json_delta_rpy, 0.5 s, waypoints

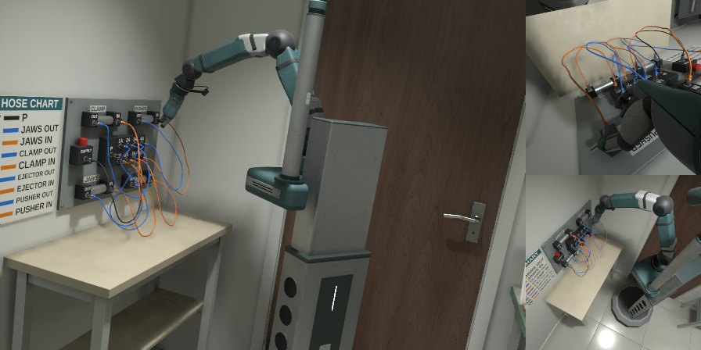R 622 265 398, 82 -15 -56, -38 59 -72, 25, tips 17 19 107, 17 74 108, 7 43 74. Base. Camera -1251 1144 602, 79 -58 -18, -56 -81 15

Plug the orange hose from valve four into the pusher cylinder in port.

{"arm": {"position": {"x": -97.1, "y": -18.3, "z": 13.1}, "rotation": {"roll": 21.1, "pitch": 5.8, "yaw": -25.6}, "thumb": {"thumb_x": -0.1, "thumb_y": 0.0, "thumb_z": 0.0}, "index": {"index_x": -0.2, "index_y": 0.7, "index_z": -0.1}, "middle": {"middle_x": 0.0, "middle_y": 0.0, "middle_z": 0.1}}, "base": {"forward": 0.1, "left": 0.0, "turn_left": 0.0}}
